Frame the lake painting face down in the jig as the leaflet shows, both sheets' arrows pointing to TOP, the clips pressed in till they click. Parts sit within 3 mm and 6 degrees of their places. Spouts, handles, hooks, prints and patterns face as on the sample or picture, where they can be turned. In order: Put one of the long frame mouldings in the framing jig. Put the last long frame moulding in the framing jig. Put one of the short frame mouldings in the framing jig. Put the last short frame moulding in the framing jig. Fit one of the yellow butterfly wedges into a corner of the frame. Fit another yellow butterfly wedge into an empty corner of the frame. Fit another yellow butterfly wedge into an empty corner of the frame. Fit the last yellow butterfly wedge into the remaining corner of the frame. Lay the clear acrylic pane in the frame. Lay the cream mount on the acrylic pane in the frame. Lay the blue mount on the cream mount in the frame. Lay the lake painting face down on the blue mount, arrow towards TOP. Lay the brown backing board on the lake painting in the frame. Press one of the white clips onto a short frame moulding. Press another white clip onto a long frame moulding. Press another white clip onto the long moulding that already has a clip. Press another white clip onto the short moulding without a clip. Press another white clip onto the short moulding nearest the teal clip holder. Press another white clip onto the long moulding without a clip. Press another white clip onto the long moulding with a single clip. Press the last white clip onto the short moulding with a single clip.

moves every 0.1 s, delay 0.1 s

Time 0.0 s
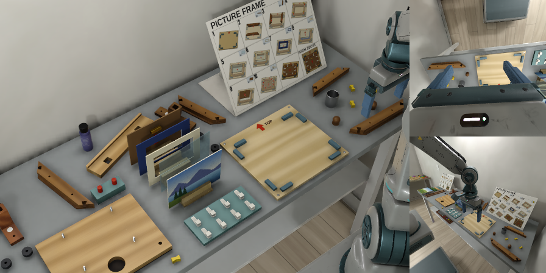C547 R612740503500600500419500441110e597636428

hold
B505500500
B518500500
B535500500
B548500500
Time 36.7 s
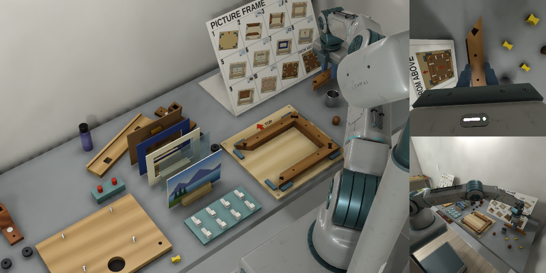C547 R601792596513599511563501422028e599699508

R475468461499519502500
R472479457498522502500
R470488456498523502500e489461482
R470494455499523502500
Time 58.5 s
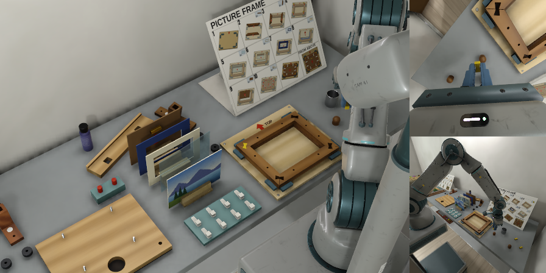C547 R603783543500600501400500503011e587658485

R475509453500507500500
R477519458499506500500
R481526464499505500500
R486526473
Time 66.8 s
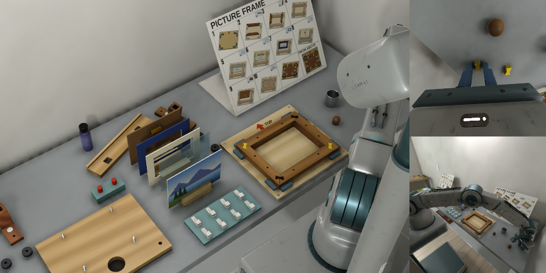C547 R639804589497598517401500484023e613705505

hold
hold
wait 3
R499490500
R497479499500499500500
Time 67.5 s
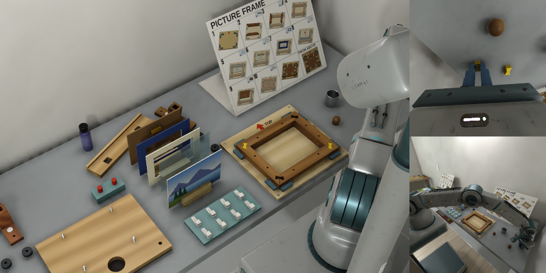C547 R639804589497598517401500484011e613705505

R489466494500494499500
R478463487499488499500
R467464482498483499500
R460471478498479500500
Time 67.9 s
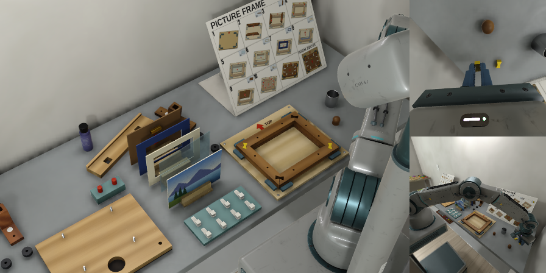C547 R633791586496599516404501473011e609690501

R455480476498477500500
R454488475498477500500
R454494475499476499500
R455497476499476500500
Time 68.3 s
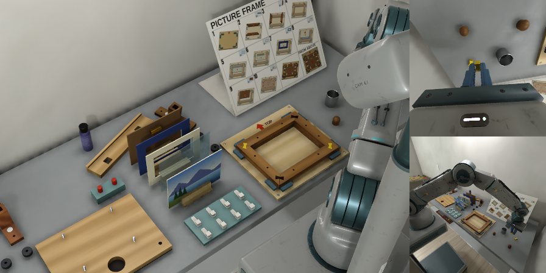C547 R616784576492599512416500445011e604676496

R455497475499476500500
R455498475499477501500
R455498476500477501500
R455499476500476501500
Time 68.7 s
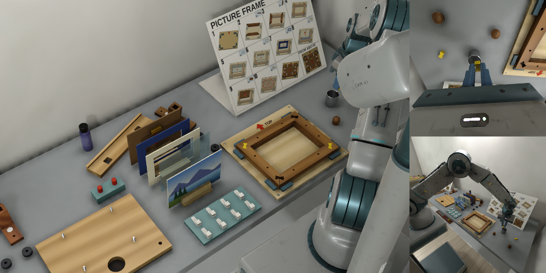C547 R598783566489599509439500421011e600669492

R455503476500476501500
R455509476500477501500
R459519477500479502500
R464526480500481502500
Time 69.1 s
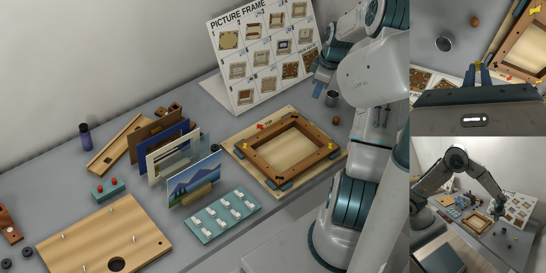C547 R580785557486599505467500406011e596666491

R473526485500485501500
R481520490501490501500
R490510494501495501500
hold
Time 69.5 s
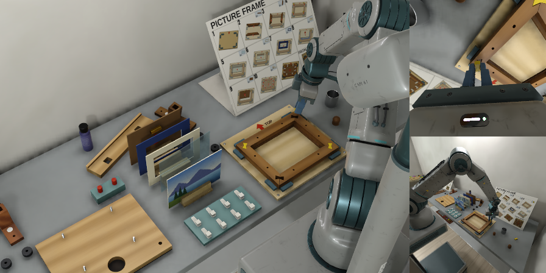C547 R570794551483599503485500401011e595670494

R500500500500500500500
hold
hold
R499504500
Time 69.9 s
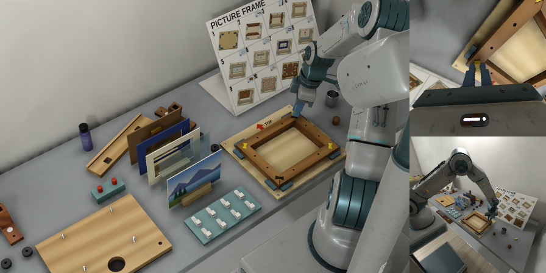C547 R569795551483598503486500401011e595670494

R499508500
R499510500
R500507500
R500505500500501500500
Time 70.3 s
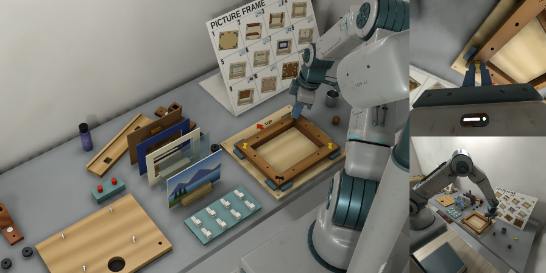C547 R569797551483598503486500401011e595671495

hold
hold
hold
hold
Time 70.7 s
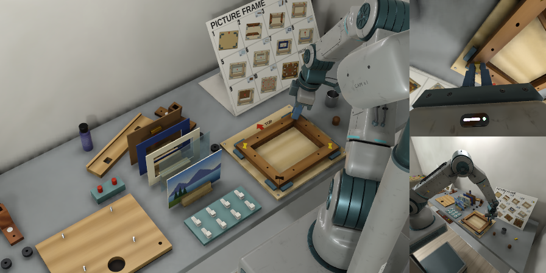C547 R569798551483598503485500401011e595672495

R500502500500500500510
R500502500500500500508
hold
hold
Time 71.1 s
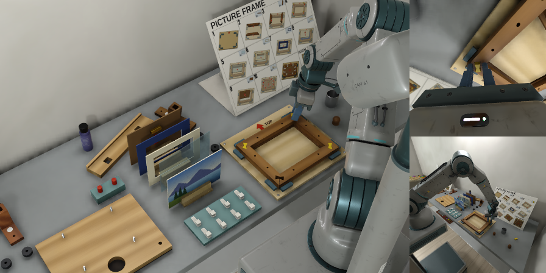C547 R569798551483598503485500401019e595672495

R500497500500500499500
R500493500500500497500
R500491499499500494500
R500495499498500491500
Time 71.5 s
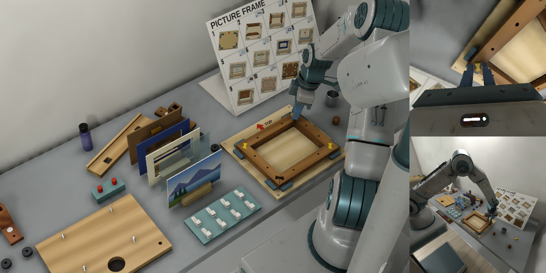C547 R569796551487599502485500401019e592670495

R500499500498500489500
R500500500499500490500
R500499500499500493500
hold
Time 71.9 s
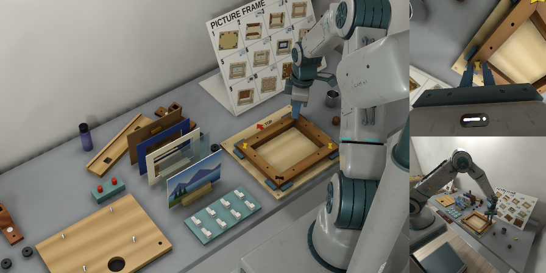C547 R569796551499600500485500401019e582669495

hold
hold
hold
R500500500500500500481
hold
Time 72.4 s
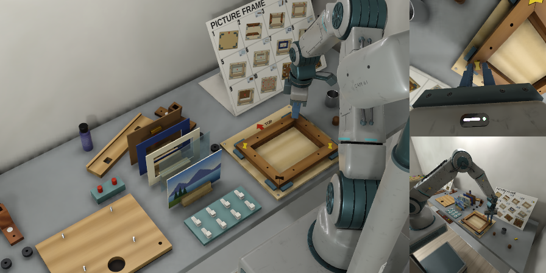C547 R569796551500600500485500401017e582669495

hold
hold
R500503500
R500508500
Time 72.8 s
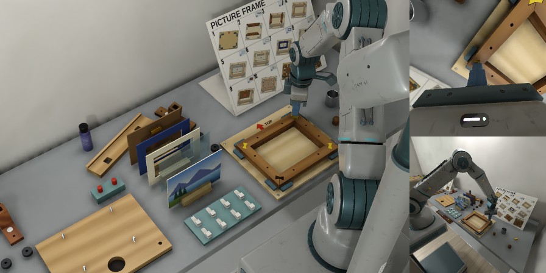C547 R569796551500600500485500401000e582670495

R500513500
R500515500
R500517500
R500515500
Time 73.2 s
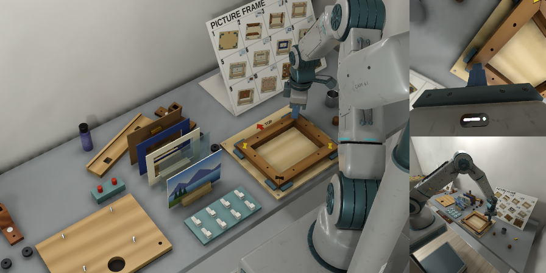C547 R569799551500600500485500401000e581671497

R500516500
hold
hold
R500505500500500500523
R502494501500501500500
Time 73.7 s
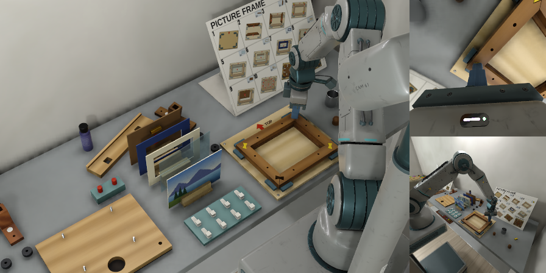C547 R569799552500600501485501401014e581672497

R509479505499506500500
R519464513500514500500
R530465523500521500500
R536475528500526500500
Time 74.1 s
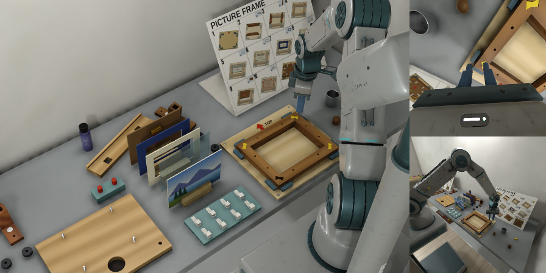C547 R576788556500600500469500405023e584667493

R539484529500528500500
R540490529500529500500
R540496529500529500500
R540501530500529500500
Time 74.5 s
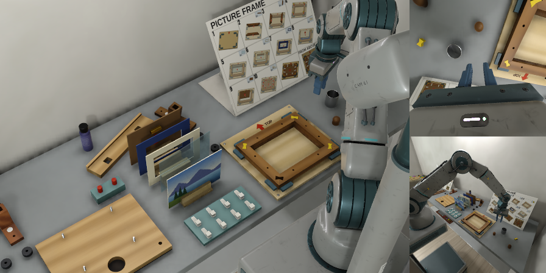C547 R591783568500600500435500424023e588672496

R539504530500528500500
R539505530500528500500
R540508530500528500500
R540512529501528499500
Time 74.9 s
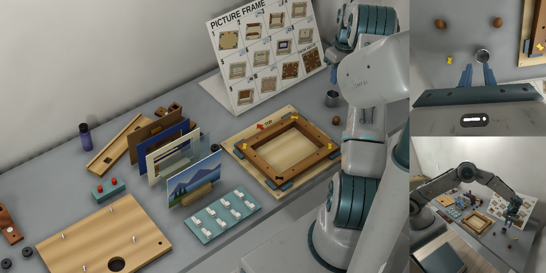C547 R607785579500600499411499455023e593685503

R536522527501526499500
R530530523501522500500
R522531516500516500500
R515524511500510500500
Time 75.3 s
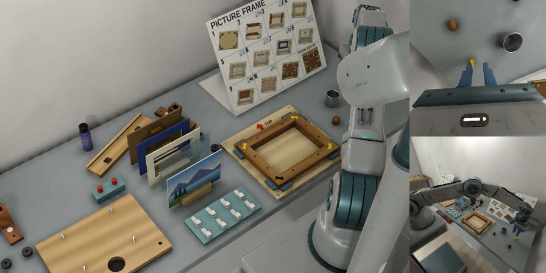C547 R620796588500600499401500485023e599704509

R507513505500505500500
R503505502
hold
hold
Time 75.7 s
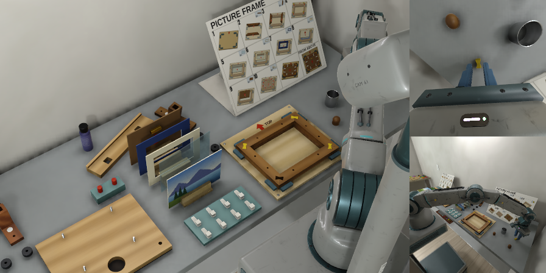C547 R622799590500600499401500489023e600710510

hold
R499506501501499500500
R498512502
R498516501500499500500
R499514501
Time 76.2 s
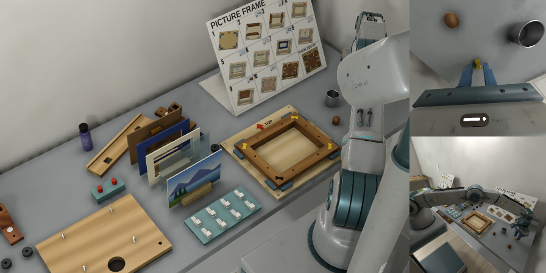C547 R621802590500600500401500488023e600712511

R500508500500499500500
hold
hold
hold
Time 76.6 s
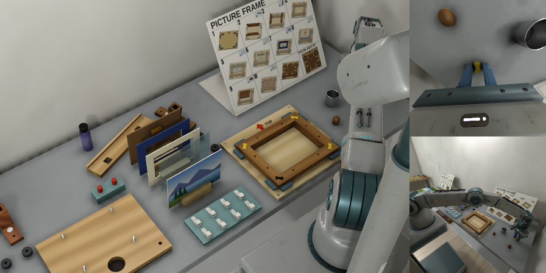C547 R621805590500600500401500487023e600714511

R500500500500500500477
hold
hold
hold
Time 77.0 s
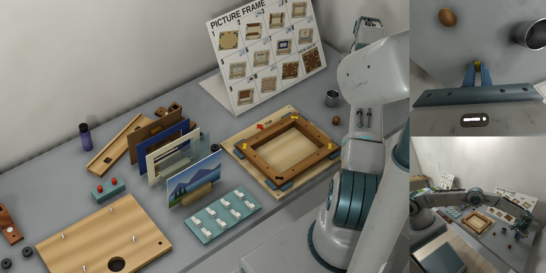C547 R621805590500600500401500487011e600714511

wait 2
R499489499
R498477497500499500500
R492465489500496500500
R485462478500492500500
R477464467500488499500
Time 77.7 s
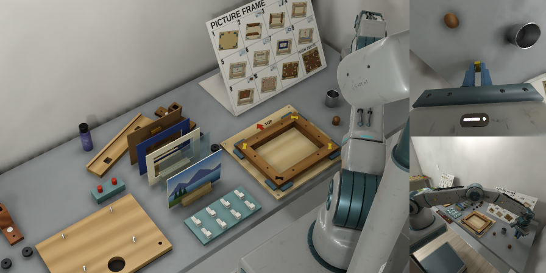C547 R619796588500600500401500484011e598699508

R472470460500485499500
R468481455499483500500
R467488453499483500500
R467495452499482500500
